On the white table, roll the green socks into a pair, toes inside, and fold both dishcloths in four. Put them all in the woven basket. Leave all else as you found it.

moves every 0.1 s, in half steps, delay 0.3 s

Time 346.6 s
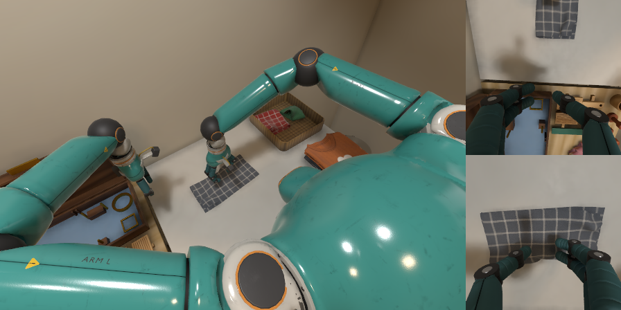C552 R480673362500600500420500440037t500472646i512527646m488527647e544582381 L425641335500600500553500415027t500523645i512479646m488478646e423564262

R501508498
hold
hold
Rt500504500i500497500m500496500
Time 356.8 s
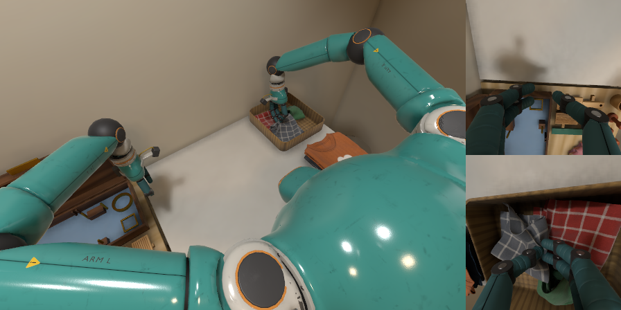C552 R539672433511598481448522583000t500492645i512505647m488504646e585584403 L425641335500600500553500415027t500523645i512479646m488478646e423564262

R499500502
hold
hold
R497504510
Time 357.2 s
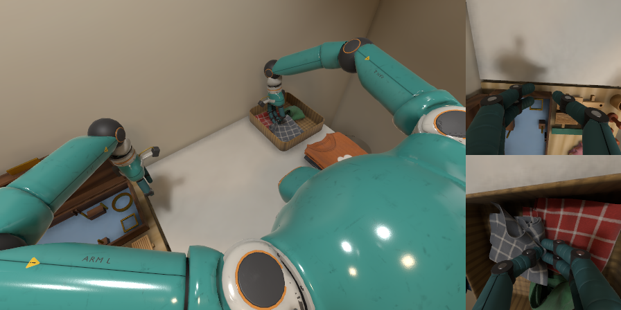C552 R538675435512598481448522583000t500492645i512505647m488504646e583586403 L425640335500600500553500415027t500523645i512479646m488478646e423564262

R494506518
R495504513
hold
hold
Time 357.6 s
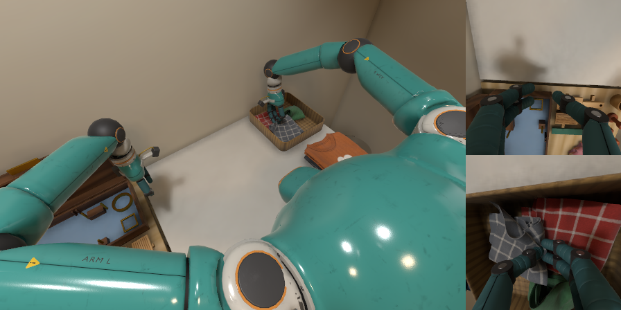C552 R537675436511598481448522583000t500492645i512505647m488504646e581588403 L425641335500600500553500415027t500523645i512479646m488478646e423564262

hold
Rt500514492i500489494m500491495
Rt500501497i500502498m500503498
Rt500487500i500515500m500516500
Rt500482501i500519500m500520501
Rt500481502i500519501m500519502
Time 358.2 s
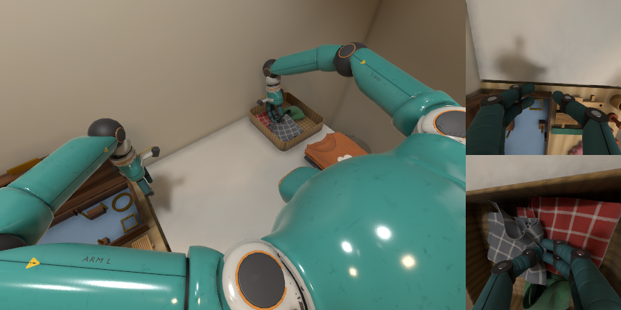C552 R537675437512598481448522583000t500492645i512505647m488504646e580589402 L425641335500600500553500415027t500523645i512479646m488478646e423564262

Rt500490501i500511501m500511501
Ri500504500
Rm500501500
R500492500
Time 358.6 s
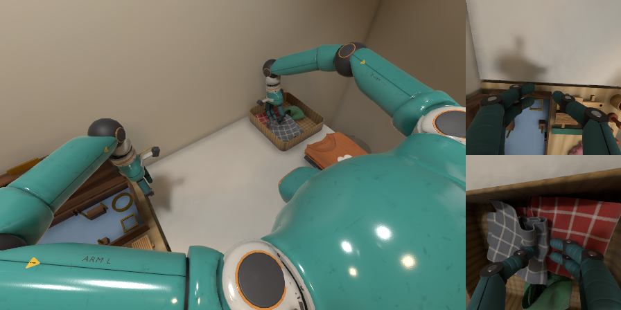C552 R537675437511598481448522583030t500475646i512523647m488523647e580589402 L425641335500600500553500415027t500523645i512479646m488478646e423564262

R499476502
R502460501502500501500
R507454495506500502500
R517450488511500506500e550432504
